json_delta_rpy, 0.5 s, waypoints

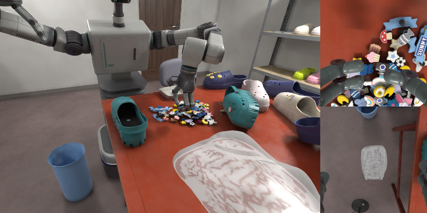R 531 -391 333, 0 0 -100, 0 100 0, 126, tips 0 -75 146, 12 74 147, -12 74 147. L 680 118 68, -8 -12 -99, -100 -1 8, 25, tips 0 21 129, 12 -20 131, -12 -20 131. Camera 1209 -194 401, -81 34 -48, 38 92 1

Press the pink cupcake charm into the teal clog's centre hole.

{"right": {"position": {"x": -1.3, "y": 0.4, "z": 0.9}}, "left": {"position": {"x": 1.1, "y": -1.2, "z": -16.1}, "rotation": {"roll": -0.6, "pitch": -0.9, "yaw": -3.7}, "thumb": {"thumb_x": 0.0, "thumb_y": 0.1, "thumb_z": 0.0}, "index": {"index_x": 0.0, "index_y": -0.3, "index_z": 0.1}, "middle": {"middle_x": 0.0, "middle_y": -0.3, "middle_z": 0.1}}}
